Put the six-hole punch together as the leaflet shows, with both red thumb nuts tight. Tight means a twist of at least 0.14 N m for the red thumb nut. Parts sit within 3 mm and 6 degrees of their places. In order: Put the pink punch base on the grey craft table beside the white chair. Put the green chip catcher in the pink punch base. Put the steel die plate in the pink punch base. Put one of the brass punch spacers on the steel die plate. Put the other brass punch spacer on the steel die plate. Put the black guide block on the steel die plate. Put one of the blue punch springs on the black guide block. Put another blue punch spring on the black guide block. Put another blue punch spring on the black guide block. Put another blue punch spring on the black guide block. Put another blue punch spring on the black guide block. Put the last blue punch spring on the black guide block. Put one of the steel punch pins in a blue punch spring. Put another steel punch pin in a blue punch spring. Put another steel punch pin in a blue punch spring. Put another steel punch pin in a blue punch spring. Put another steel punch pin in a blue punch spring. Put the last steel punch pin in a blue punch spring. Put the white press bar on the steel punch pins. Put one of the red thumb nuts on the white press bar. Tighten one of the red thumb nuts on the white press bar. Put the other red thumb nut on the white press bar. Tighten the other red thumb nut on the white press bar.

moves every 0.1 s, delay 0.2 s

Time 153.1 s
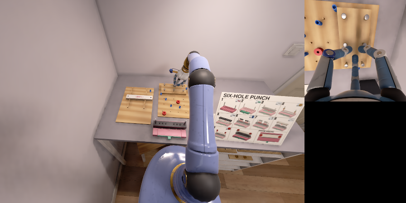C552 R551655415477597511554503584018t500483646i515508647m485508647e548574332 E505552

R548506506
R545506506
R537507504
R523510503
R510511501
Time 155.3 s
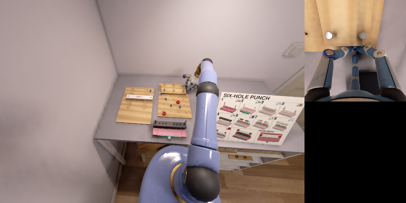C552 R576669418478597509554504584018t500483646i515508647m485508647e562595337 E505552

Rt500501500i498499499m501500500
Rt500503498i495496496m504498497
Rt500504498i494496496m505497497
Rt500505498m505497498
Rt500505498i496495498m503498499
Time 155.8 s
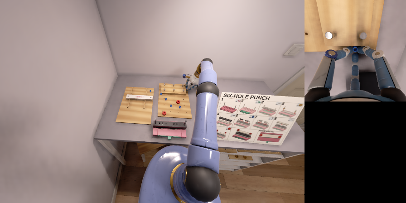C552 R576669418478597509554504584007t500486646i510507645m492504644e562595337 E505552

hold
Ri496494498
hold
hold
R501497497t500505498m501500499
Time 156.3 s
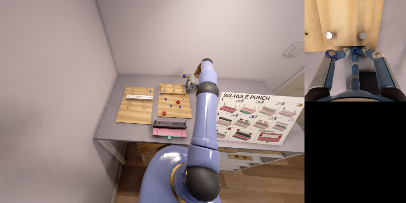C552 R576669418478597509554504584004t500487646i510507646m495503644e562595337 E505552

R503495493
R502495484
R500497475
R499498470i496493497
R498498469499501500500
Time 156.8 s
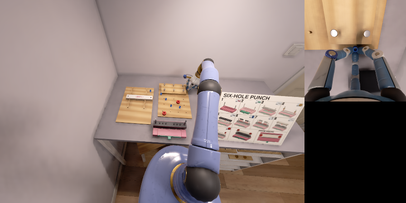C552 R577668413478597509554504584004t500487646i510507646m496502643e561583334 E505552

R496499470
R494499471499500500500i495499498m501499500
R500500501500500500500t500499502i500503502m495502504
Rt500499500i499502500m497501502
Rt500503499i494498498m503498499
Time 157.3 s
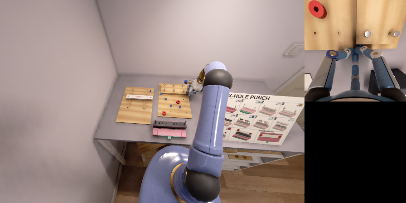C552 R575667399478597510554504584000t500490645i508503645m495503643e559570328 E505552

Rt500505498i494497497m505497497
Rt500504499
Rt500498502i503502502m497502502
R501500503
R502499505
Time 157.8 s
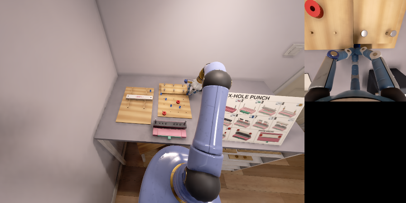C552 R576667402478597509555504584000t500491645i507503645m493503645e559572329 E505552

R500500497499499500500
R496500483
R493500477500500500500
R493500479
R495502487
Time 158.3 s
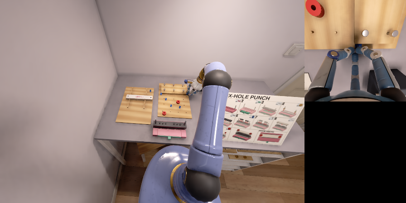C552 R575668398478597509554505584005t500489647i509505647m491505647e559568326 E505552

R497504494
R499504498
hold
hold
R500488500
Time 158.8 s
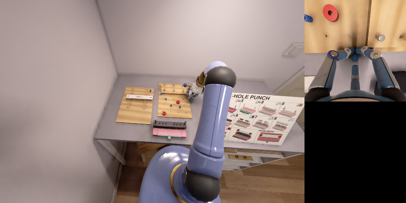C552 R573669394478597509554505584005t500489647i509505647m491505647e558566325 E505552

R500477500
R500475500
R500481500
R501489501
hold
